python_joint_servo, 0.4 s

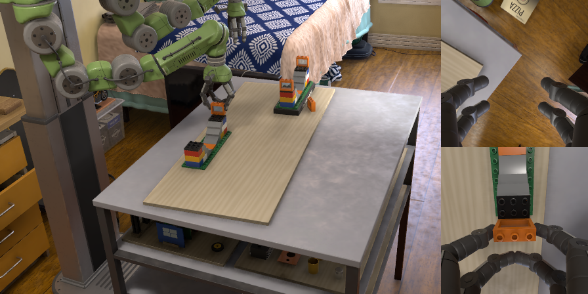R joints -41 18 57 36 122 146 -22, 474 149 114, 0 0 -100, -100 -9 0, 40, tips 18 -27 146, 18 29 146, -18 5 139, -18 -5 139. L joints 63 21 74 19 62 -150 -55, 317 661 180, 0 0 -100, -59 81 0, 65, tips 18 41 147, 18 -41 147, -18 -41 147, -18 41 147. Torso joints 765. Base. Camera 1294 -1436 923, -41 78 -48, 90 43 -7
right.servo_j([-0.717, 0.320, 1.002, 0.635, 2.121, 2.552, -0.391])
right.gripper.move(0.040)
right.move_thumb(0.018, -0.027, 0.146)
right.move_index(0.018, 0.029, 0.146)
right.move_middle(-0.018, 0.005, 0.139)
right.move_ring(-0.018, -0.005, 0.139)
left.servo_j([1.102, 0.360, 1.294, 0.331, 1.088, -2.624, -0.956])
left.gripper.move(0.065)
left.move_thumb(0.018, 0.041, 0.147)
left.move_index(0.018, -0.041, 0.147)
left.move_middle(-0.018, -0.041, 0.147)
left.move_ring(-0.018, 0.041, 0.147)
torso.move(0.765)
base.move(0.000, 0.000, 0.000)

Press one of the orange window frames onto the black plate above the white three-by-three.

right.servo_j([-0.719, 0.330, 0.985, 0.636, 2.128, 2.542, -0.382])
right.gripper.move(0.026)
right.move_thumb(0.018, 0.011, 0.127)
right.move_index(0.018, -0.023, 0.117)
right.move_middle(-0.018, -0.019, 0.124)
right.move_ring(-0.018, 0.019, 0.124)
left.servo_j([1.101, 0.362, 1.290, 0.331, 1.086, -2.623, -0.956])
left.gripper.move(0.066)
left.move_middle(-0.018, -0.041, 0.146)
left.move_ring(-0.018, 0.042, 0.147)
